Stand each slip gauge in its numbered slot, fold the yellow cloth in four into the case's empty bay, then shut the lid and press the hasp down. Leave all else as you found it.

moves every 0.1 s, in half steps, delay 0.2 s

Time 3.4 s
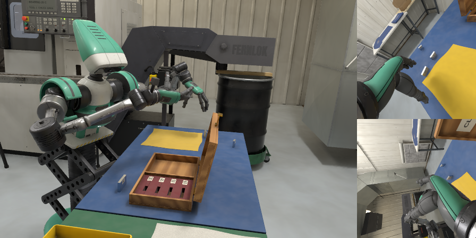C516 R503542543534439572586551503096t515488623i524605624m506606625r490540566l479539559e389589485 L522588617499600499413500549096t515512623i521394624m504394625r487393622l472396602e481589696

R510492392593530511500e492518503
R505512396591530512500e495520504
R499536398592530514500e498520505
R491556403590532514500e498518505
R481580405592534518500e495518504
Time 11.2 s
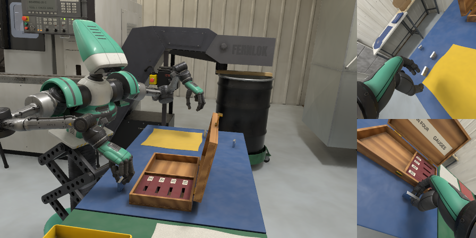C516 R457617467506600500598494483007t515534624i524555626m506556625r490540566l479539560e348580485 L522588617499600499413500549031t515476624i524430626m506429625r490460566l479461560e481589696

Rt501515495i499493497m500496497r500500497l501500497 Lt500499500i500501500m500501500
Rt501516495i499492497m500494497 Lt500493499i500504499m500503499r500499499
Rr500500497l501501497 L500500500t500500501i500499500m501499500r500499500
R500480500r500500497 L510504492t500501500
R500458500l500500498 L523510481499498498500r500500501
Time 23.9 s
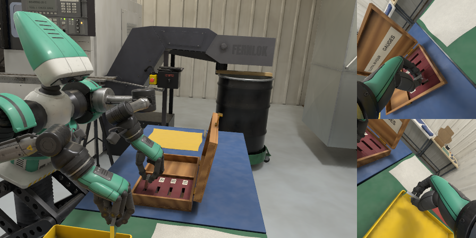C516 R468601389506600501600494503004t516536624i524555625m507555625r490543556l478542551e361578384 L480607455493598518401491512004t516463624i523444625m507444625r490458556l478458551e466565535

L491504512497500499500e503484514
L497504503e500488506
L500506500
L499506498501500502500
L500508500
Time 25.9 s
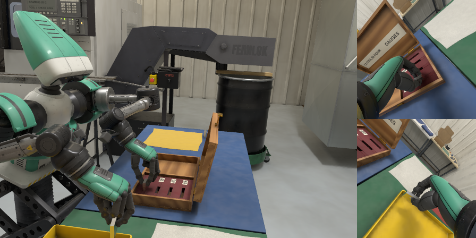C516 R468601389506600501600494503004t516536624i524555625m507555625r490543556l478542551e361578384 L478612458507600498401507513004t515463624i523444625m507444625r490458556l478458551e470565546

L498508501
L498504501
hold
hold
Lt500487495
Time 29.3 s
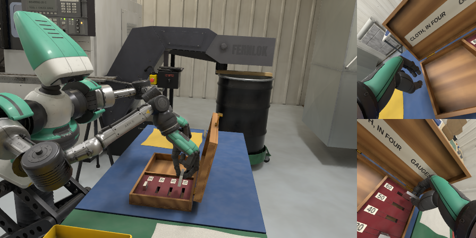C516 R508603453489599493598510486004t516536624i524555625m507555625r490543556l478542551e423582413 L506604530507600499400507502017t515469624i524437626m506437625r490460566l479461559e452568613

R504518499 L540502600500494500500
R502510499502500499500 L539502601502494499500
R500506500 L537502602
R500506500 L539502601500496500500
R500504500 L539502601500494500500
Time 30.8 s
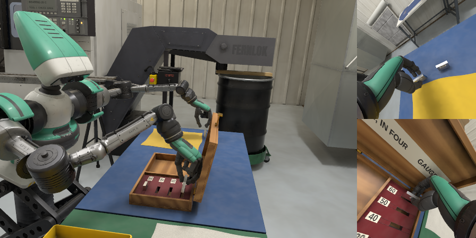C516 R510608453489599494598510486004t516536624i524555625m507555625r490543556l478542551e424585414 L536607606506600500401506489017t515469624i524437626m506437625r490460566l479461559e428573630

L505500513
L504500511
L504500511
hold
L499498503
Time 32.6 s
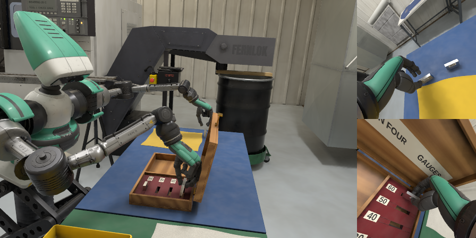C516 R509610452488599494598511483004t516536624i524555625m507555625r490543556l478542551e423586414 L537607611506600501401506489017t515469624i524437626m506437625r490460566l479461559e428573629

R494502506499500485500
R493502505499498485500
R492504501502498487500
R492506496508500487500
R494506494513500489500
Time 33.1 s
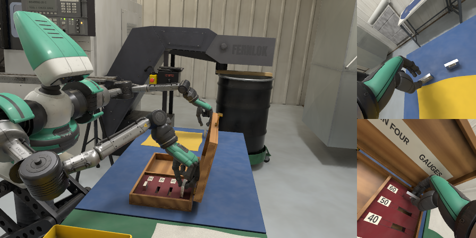C516 R508612453499600494599500484004t516536624i524555625m507555625r490543556l478542551e419589410 L537607611506600501401506489017t515469624i524437626m506437625r490460566l479461559e428573629

R496502495510500492500
hold
hold
R500504500
R500510500
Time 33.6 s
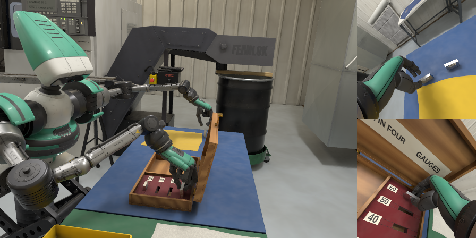C516 R508613452505600500599495484004t516536624i524555625m507555625r490543556l478542551e416592407 L537607611506600501401506489017t515469624i524437626m506437625r490460566l479461559e428573629

R499512498
R499508498
R500504500
hold
R498498501
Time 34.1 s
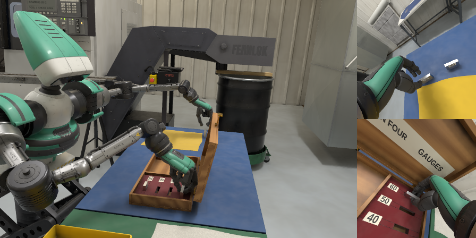C516 R508615452505600500599495484004t516536624i524555625m507555625r490543556l478542551e415593407 L537607610506600501401506489017t515469624i524437626m506437625r490460566l479461559e428573629

Rt503514495i498493498
Rt502511496i499495498m499496498 Lt500503500i500497500m500497500
Rt501504499i500498499m500499499 Lt500506500i500494500m500495500
Rt500499500i500500499m500501500 Li500495500
Rt500499500i500501500
Rt500498500i500502500m500502500
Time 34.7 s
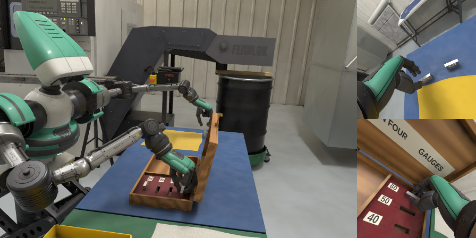C516 R508616452505600500599495484006t516535624i524556625m506556625r490543556l478542551e415593407 L537607610506600501401506489024t515472624i524433626m506433625r490460566l479461559e428573629

R500500500t500498500i500502500m500502500
Rt500497500i500503500m500503500
Ri500503500m500503500
Rt500499500i500504500m500504500r500498504l500499501
Rr500499504l501498505
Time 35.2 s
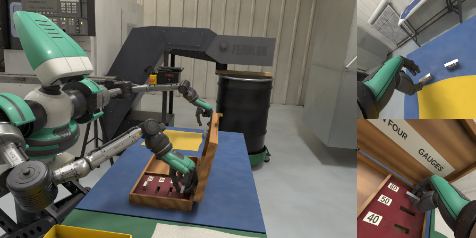C516 R508616452505600500599495484013t516531624i524559625m507560625r490543556l478542551e415593407 L537607611506600501401506489028t515475624i524432626m506432625r490460566l479461559e428573629

R500496500t499500500r500498507l500499504 L502502499
R500476500l500499503 L507512495
R499456496r500499504l500500502 L510524492500498500500
R498440477 L509532495
R501434455500502500500r500500502l501500502e495466485 L505532496
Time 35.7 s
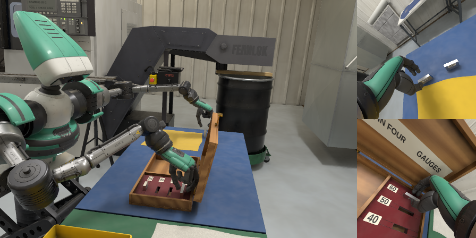C516 R508611452505600500599495484017t515531624i524562625m507563625r490540564l478540556e416591407 L539610610506600501401506488028t515475624i524432626m506432625r490460566l479461559e429573629

R501448427500504500500 L501526497
R503468408500504500500l500500502 L499520498
R515484399500506500500r500500501l500500502 L500512500
R528490396500506500500m499503501
R536496404500504500500
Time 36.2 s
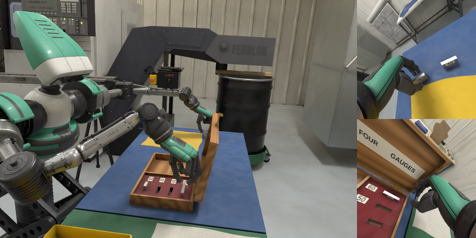C516 R509599432505600500598495481016t515531624i524562625m507562625r490540566l478540558e412585402 L539616609506600501401506488028t515475624i524432626m506432625r490460566l479461559e430574629

R536496411500504500500
R531496427 L498498501
R526498444497502499500
R520500461497502499500
R512500474
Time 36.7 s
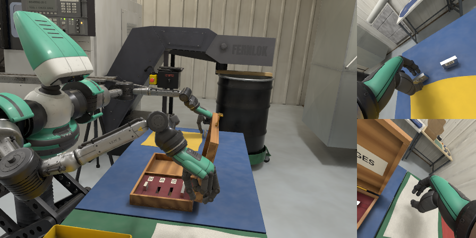C516 R518598410504600500597496478017t515531624i524562625m506563625r490540566l478539559e414582403 L539617609506600501401506488028t515475624i524432626m506432625r490460566l479461559e430574629

R507498489
hold
hold
hold
Lt500497500i500504500m500503500
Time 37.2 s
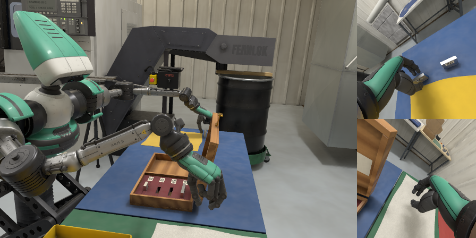C516 R520598406505600500597495477017t515531624i524562625m506563625r490540566l478539559e415582404 L539617609506600501401506488028t515475624i524432626m506432625r490460566l479461559e430574629

Lt500495500i500506500m500505500
Li500506500m500505500
Lt500496500i500506500m500505500
Lt500497500i500506500m500505500
Lt500497500i500506500m500505500
Lt500496500i500506500m500505500
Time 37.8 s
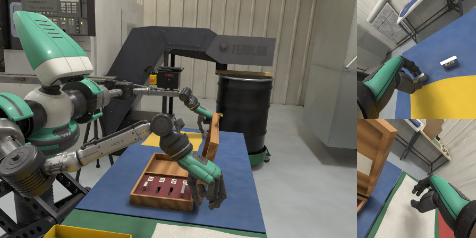C516 R520598406505600500597495477017t515531624i524562625m506563625r490540566l478539559e415582404 L539617609506600501401506488015t515469624i524439626m506438625r490460566l479461559e430574629

Lt500496500i500507500m500505500
Lt500496500m500505500
Lt500501500i499501499m500503500
Lt501494498i498505498m500502498
Lt501487496i498507497m500504497r500500497l500500498
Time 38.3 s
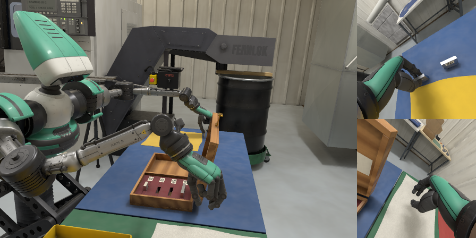C516 R520598406505600500597495477017t515531624i524562625m506563625r490540566l478539559e415582404 L539616609506600501401506488006t515467625i525446627m506445626r490460566l479461559e430574629

L500496500t502482494i498509497m500506496
L500476500r500500497l501500497
L499454496m499507497r500500497
L493434481l501500498
L486424460i498509496r500500497l500500498
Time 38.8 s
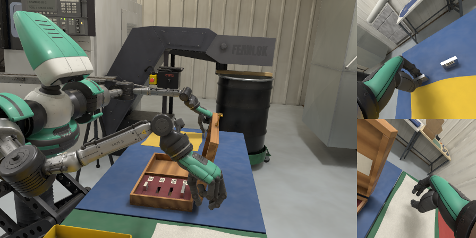C516 R520598406505600500597495477017t515531624i524562625m506563625r490540566l478539559e415582404 L539614609506600501401506488004t515465624i524447626m507445625r490460563l479461557e430573629

L476444432501502502500
L469474409501506504500r500499497l500500498
L466492400501506504500
L466498400501506504500i498509497r500499498l500499498
L464500400501504504500
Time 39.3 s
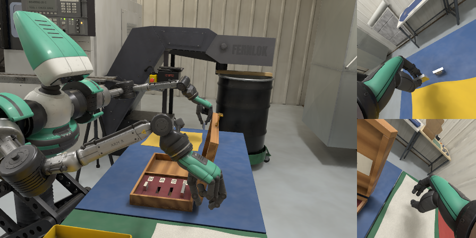C516 R520598406505600500597495477017t515531624i524562625m506563625r490540566l478539559e415582404 L533601593505600501401505490004t515465624i524447626m506445625r490460559l479461554e433572627

L463498398501504504500
L463498398501506504500r499499499l500499499e535494479
L463498398501506504500e539492473
L464498400501504504500e542494470
L466500400501504504500r500499499l500499499e548494461
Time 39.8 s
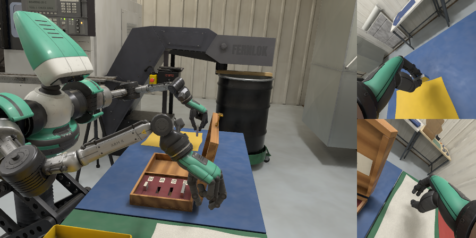C516 R520598406505600500597495477017t515531624i524562625m506563625r490540566l478539559e415582404 L524601565502600504400502495004t515465624i524447626m506445625r490459557l478459552e441572622

L468498399501504504500
L467498397501506504500
L469500396501506504500
L473498397501504504500e553490434
L475498396501504504500e551490429
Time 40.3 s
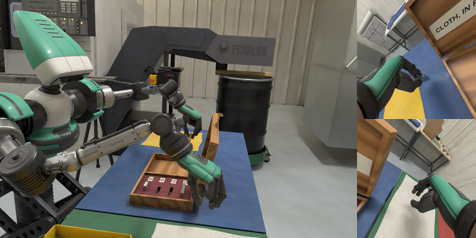C516 R520598406505600500597495477017t515531624i524562625m506563625r490540566l478539559e415582404 L514601537499600506400499499004t515465624i524447626m506445625r490458556l478458551e455571609

L475498396501504504500e547490424
Re499494496 L477498396501506504500e542492417
L479498395e537492408
L479498395501504502500e530490406
L479500395501506502500e522492409
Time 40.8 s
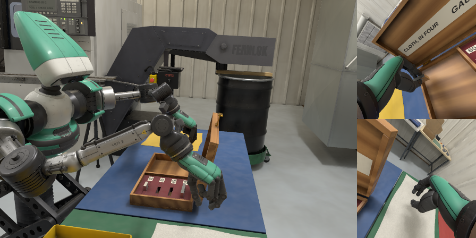C516 R520598406505600499597495477017t515531624i524562625m506563625r490540566l478539559e415581403 L508601509496600508400496504004t515465624i524447626m506445625r490458556l478458551e468568586

L480500397501506502500e516492403
L482498396501504504500e509492401
L482496396501504504500e501492397
L480498397501504502500e494494400
L481498407501506502500e488494413
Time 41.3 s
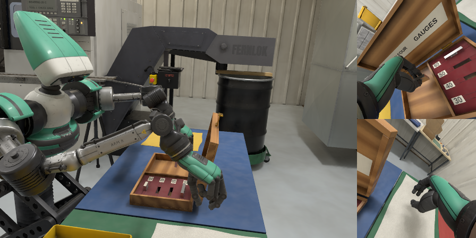C516 R520598406505600499597495477017t515531624i524562625m506563625r490540566l478539559e415581403 L503601480494599510401493507004t515465624i524447626m506445625r490458556l478458551e471566559

L483502419e484496421
L489506434500502500500
L495510451500502500500
L501516472
L504522488
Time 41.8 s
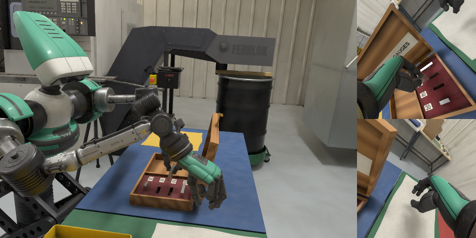C516 R520598406505600500597495477017t515531624i524562625m506563625r490540566l478539559e415581403 L499602458492599512401491511004t515465624i524447626m506445625r490458556l478458551e467565538

L504518499
L503510501
L501506502
L500506500
L500504500
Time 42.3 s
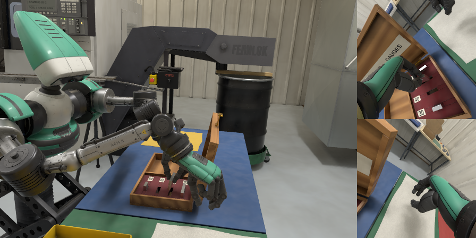C516 R520598406505600500597495477017t515531624i524562625m506563625r490540566l478539559e415581403 L500606455492599511401491511004t515465624i524447626m506445625r490458556l478458551e467567537

hold
hold
hold
L497500499499490498500
L497502499501482497500
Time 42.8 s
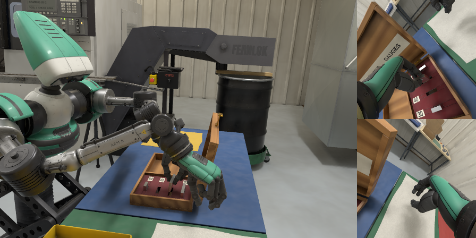C516 R520598406505600500597495477017t515531624i524562625m506563625r490540566l478539559e415581403 L500607455492599511401491511004t515465624i524447626m506445625r490458556l478458551e467568537

L497504499501486497500
L497504499
L498506501
L500506500
L503504501
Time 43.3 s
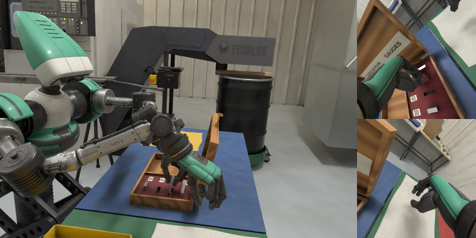C516 R520598406505600500597495477017t515531624i524562625m506563625r490540566l478539559e415581403 L499609454493599511400493502004t515465624i524447626m506445625r490458556l478458551e466568535

L502504499
L497504497499500492500
L492502495497502486500
L490502497495502485500
L492504503493502488500e506496517
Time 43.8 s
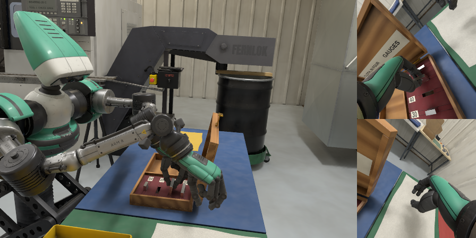C516 R520598406505600500597495477017t515531624i524562625m506563625r490540566l478539559e415581403 L499610454498599510400498503004t515465624i524447626m506445625r490458556l478458551e467569535

L494506506488500490500
L495504508483500493500
L496504508488500496500
L499500503496500499500
hold
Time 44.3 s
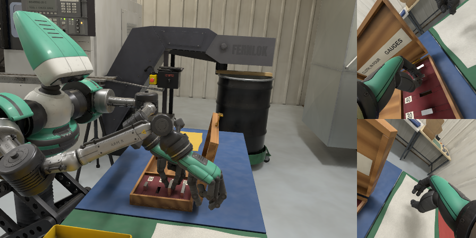C516 R520598406505600500597495477017t515531624i524562625m506563625r490540566l478539559e415581403 L498612455507600499400507503004t515465624i524447626m506445625r490458556l478458551e469570542

hold
hold
L499504503
L499510503
L500512500
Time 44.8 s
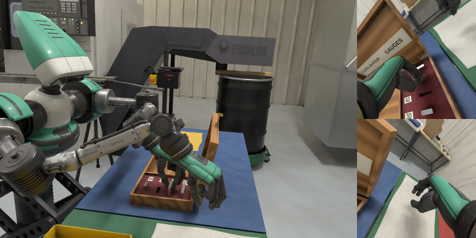C516 R520598406505600500597495477017t515531624i524562625m506563625r490540566l478539559e415581403 L498612455507600499400507503004t515465624i524447626m506445625r490458556l478458551e469570542

L500508500
L499504503
L499500503
hold
hold
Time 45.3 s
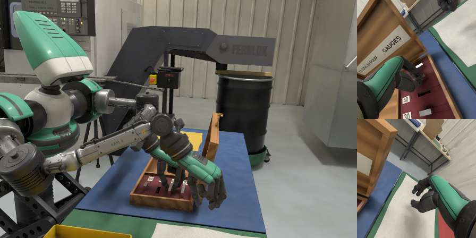C516 R520598406505600500597495477017t515531624i524562625m506563625r490540566l478539559e415581403 L499614455507600499400507503005t515466624i525447626m506445625r490458556l478458551e469571542

Lt501492497i499505498m500503498
Lt500501500i500501500m500501500
Li500499500m500499500
Lt500501500i499498500m500498500
Lt500502500i500497500m500498500
Lt500503500i500497500m500497500
Lt500505500i500491500m500495500r500500503l500501503
Lt500502500i499493499m500495500r500501504
Lr500503504l501502506
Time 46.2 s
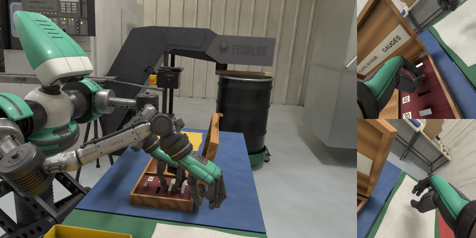C516 R520598406505600500597495477017t515531624i524562625m506563625r490540566l478539559e415581403 L499615455507600499400507503014t515470624i525442626m506441625r490458556l478458551e469571542

Lt500499500r500501505l501501503
L500488500t500498500l500500502
L500466500r500500504l500500502
L503448514t500499500i500501500r500500502
L507440538r500500502
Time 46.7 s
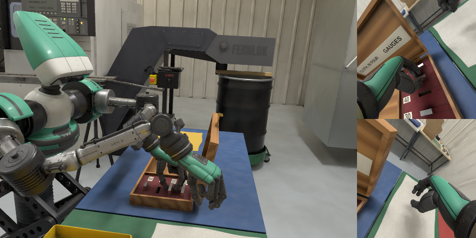C516 R520598406505600500597495477017t515531624i524562625m506563625r490540566l478539559e415581403 L499611455507600499400507503017t515469624i524437625m506437625r490459563l478460557e469570542

L512452568r500500502l500500501e512476564
L516476590e513486589
L520494603e509500601
L521498605l501501501e501504604
L518500604
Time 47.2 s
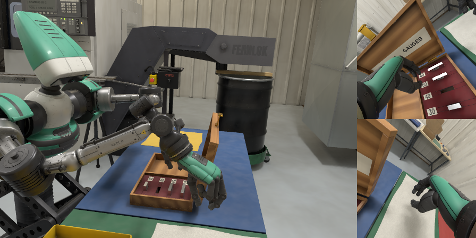C516 R520598406505600500597495477017t515531624i524562625m506563625r490540566l478539559e415581403 L502602474507600499400507503017t515469624i524438625m506437625r490460566l478460559e472566561

L518500604
L518500604
L520500603e472504593
L523500604e464502594
L525500604e458506590
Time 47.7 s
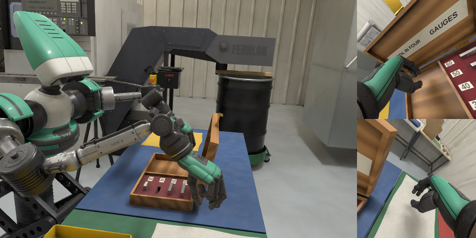C516 R520598406505600500597495477017t515531624i524562625m506563625r490540566l478539559e415581403 L507602500507600499400507503017t515469624i524438625m506437625r490460566l479461559e469568583

L528502602502500499500e455508580
L530504602e452508573
L532504601e448508568
L536504600
L540504598
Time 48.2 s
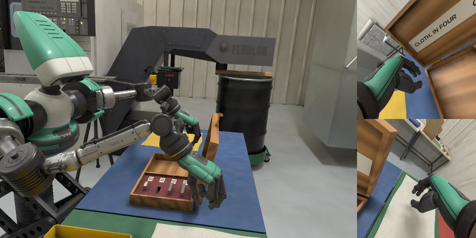C516 R520598406505600500597495477017t515531624i524562625m506563625r490540566l478539559e415581403 L515603531507600499400507503017t515469624i524438625m506437625r490460566l479461559e454570610

L540506598
L542506598
L543506595
L541506596502500499500
L542506598
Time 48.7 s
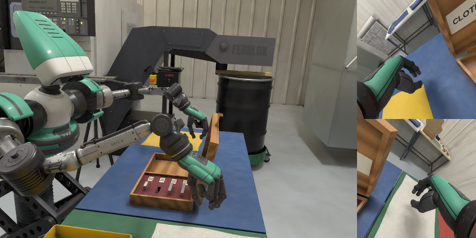C516 R520598406505600500597495477017t515531624i524562625m506563625r490540566l478539559e414581403 L527605557506600499400506503017t515469624i524438625m506437625r490460566l479461559e442572622

L540508592
L536506583
L529504568
L520502550
L513500531
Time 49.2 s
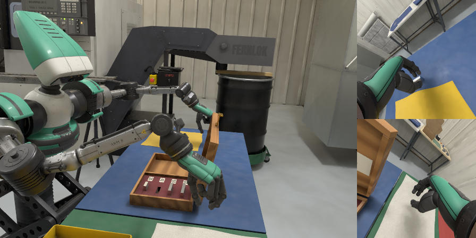C516 R520598406505600500597495477017t515531624i524562625m506563625r490540566l478539559e415581403 L537607581506600499400506504017t515469624i524438625m506437625r490460566l479461559e436573625

L509500518
L503500509
L501500504
hold
hold
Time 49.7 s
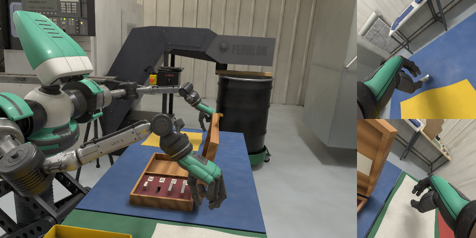C516 R520598406505600500597495477017t515531624i524562625m506563625r490540566l478539559e415581403 L539607586507600499400507503017t515469624i524438625m506437625r490460566l479461559e436573626

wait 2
L504512494501500502500t500503500i500497500m500497500
L509526490t500506500i500494500m500494500
L509534490t500505500m500495500
L504532494
L501526497
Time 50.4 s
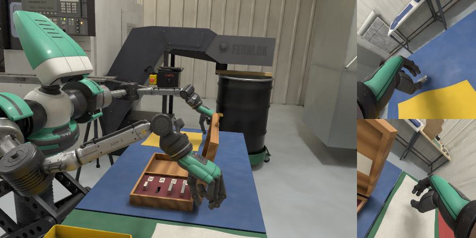C516 R520598406505600500597495477017t515531624i524562625m506563625r490540566l478539559e415581403 L541612584506600500400506503026t515474624i524433625m506432625r490460566l479461559e438574624

L498520501
L500512500
L500504500
hold
hold
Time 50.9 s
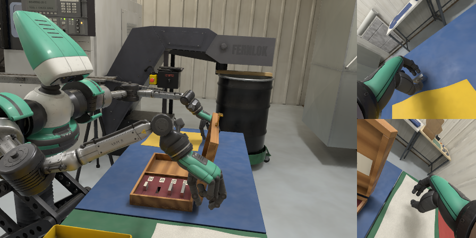C516 R520598406505600500597495477017t515531624i524562625m506563625r490540566l478539559e415581403 L541616584506600500400506503028t515474624i524432625m506432625r490460566l479461559e438575624

Lt500495500i500505500m500505500
hold
Lt500495500i500505500m500505500
Lt500496500i500505500m500506500
Lt500497500i500505500m500505500
Lt500496500i500505500m500506500
Lt500496500i500506500m500506500
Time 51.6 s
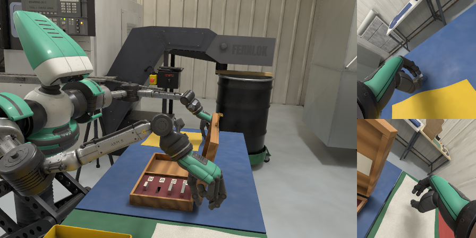C516 R520598406505600500597495477017t515531624i524562625m506563625r490540566l478539559e415581403 L541616584506600500400506503014t515468624i524439626m506439626r490460566l479461559e438575624

Lt500496500i500505500m500506500
Lt500498500i500506500m500501500
Lt500496499i499502499m500502499
Lt501490497i499504498m500504497r500500498l500500498
Lt502484494i498506497m499508496r500500497
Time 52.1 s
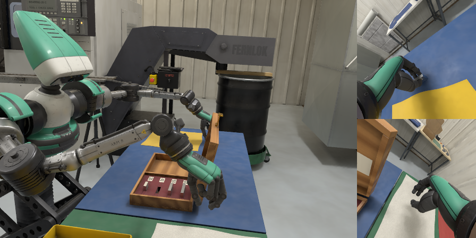C516 R520598406505600500597495477017t515531624i524562625m506563625r490540566l478539559e415581403 L541616584506600500400506503006t515466625i524445626m506444626r490460566l479461559e438575624

L500488500t502484494m499508496l501500497
L500464500t502484494i498508497m499509496r500500497
L494442489r500500497l501499498
L485426471r500500497l500500498e508482497
L474434446503500501500t501485495m500508496r500500497l500500498
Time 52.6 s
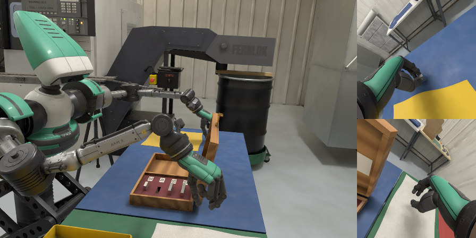C516 R520598406505600500597495477017t515531624i524562625m506563625r490540566l478539559e415581403 L541612584506600500400506503004t515464624i523445626m506445625r490460563l479461556e438574624

L465460421503500503500r500500497l500500498
L457486405504502505500
L454496402504502505500r500499497l500499498
L454500402501502504500
L454500402501502504500
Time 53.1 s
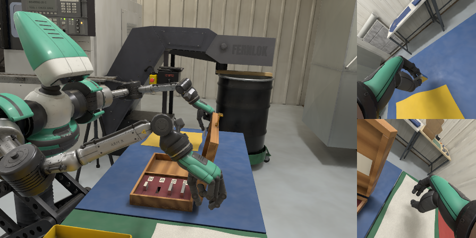C516 R520598406505600500597495477017t515531624i524562625m506563625r490540566l478539559e415581403 L532601565504600502400504504004t515464624i523445626m506445625r490460559l479460553e444571620

L454498402503502503500e538488465
L454498402503502503500r499499499l500499499
L453498400501502504500
L455500399502502506500
L458498400502502506500r500498499
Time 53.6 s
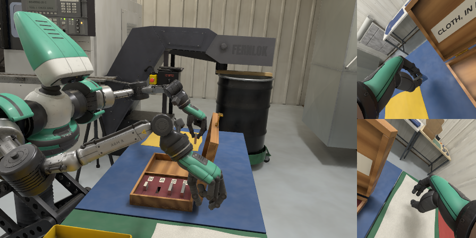C516 R520598406505600500597495477017t515531624i524562625m506563625r490540566l478539559e415581403 L519601538501600505400501506004t515464624i523445626m506445625r490459557l478459551e454569610

L458498402501502504500e543488431
L460498400503504503500e540484424
L461498399e538486416
L461500399501502504500e533486409
L463500398501502504500
